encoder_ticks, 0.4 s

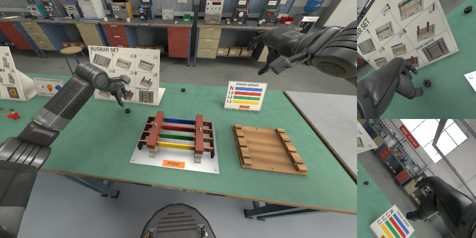R joints 110 74 -78 123 -129 59 -138, 527 -301 322, 63 -10 -77, 76 24 60, 79, tips 15 0 125, 24 94 125, 7 94 125, -10 40 66, -22 39 59. L joints 70 38 -48 86 47 -81 32, 628 249 85, 0 0 -100, -100 2 0, 26, tips 15 -18 124, 15 -74 125, 6 -44 74, -10 -40 66, -22 -39 60. Torso joints 244. Base. Camera 118 -6 482, 68 -5 -74, -6 -100 0
3305,2891,1160,3446,579,2720,476,79,15,0,125,24,94,125,7,94,125,-10,40,66,-22,39,59,2845,2484,1499,3022,2579,1124,2411,26,15,-18,124,15,-74,125,6,-44,74,-10,-40,66,-22,-39,60,244,0,0,2048

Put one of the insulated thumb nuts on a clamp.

3304,2891,1160,3447,579,2720,477,79,15,0,125,24,94,125,7,94,125,-10,40,66,-21,39,59,2832,2482,1496,3019,2568,1134,2420,22,15,-20,124,15,-74,125,6,-44,75,-10,-40,66,-21,-38,59,244,0,0,2048
